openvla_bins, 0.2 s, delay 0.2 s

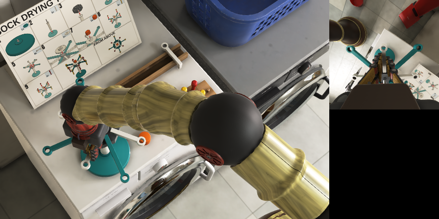R -192 105 1335, -5 41 91, -95 -30 9, 11. Base. Camera 1496, 5 -41 -91

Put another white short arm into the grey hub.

128 128 128 128 128 128 42 128 128 128
